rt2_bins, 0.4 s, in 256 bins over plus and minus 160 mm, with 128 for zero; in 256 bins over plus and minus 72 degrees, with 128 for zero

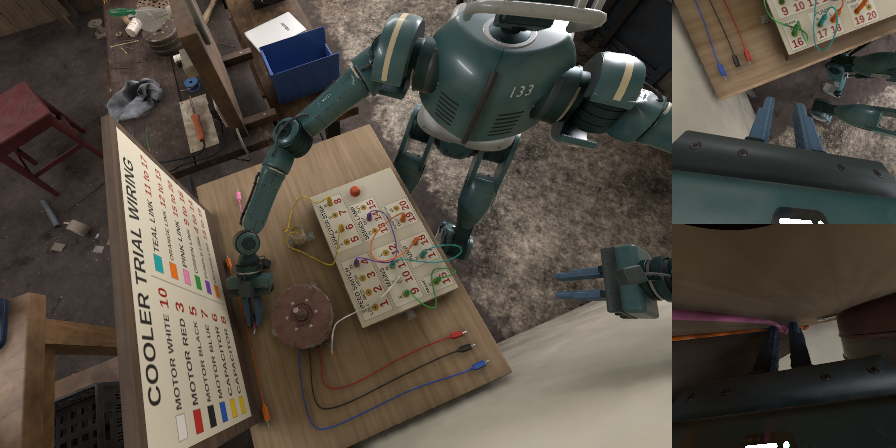R 721 -342 775, 78 38 -50, -44 90 1, 14. L 419 262 980, 9 -51 -85, -98 -19 0, 25. Base. Camera 698 -46 1598, -35 -23 -91, -40 91 -8

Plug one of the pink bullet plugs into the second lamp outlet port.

0 126 129 144 128 128 129 254 128 128 128 128 128 128 196 128 128 128
